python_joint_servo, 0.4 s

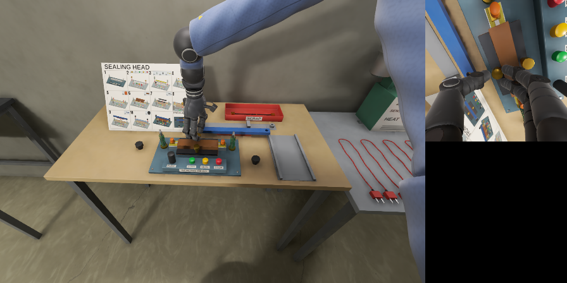R joints 120 14 -124 105 -57 22 28, 728 14 64, 0 0 -100, -87 50 0, 21, tips 0 -23 176, 15 20 178, -15 21 177. Torso joints 602. Base. Head -4 43. Camera 139 -9 572, 72 -5 -69, -7 -100 0
arm.servo_j([2.099, 0.238, -2.170, 1.832, -1.003, 0.379, 0.496])
arm.gripper.move(0.021)
arm.move_thumb(0.000, -0.023, 0.176)
arm.move_index(0.015, 0.020, 0.178)
arm.move_middle(-0.015, 0.021, 0.177)
torso.move(0.602)
base.move(0.000, 0.000, 0.000)
head.move(-0.070, 0.758)

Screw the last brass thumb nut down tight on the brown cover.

arm.servo_j([2.166, 0.191, -2.276, 1.840, -0.871, 0.424, -0.287])
arm.gripper.move(0.020)
arm.move_thumb(0.000, -0.022, 0.176)
arm.move_index(0.015, 0.018, 0.178)
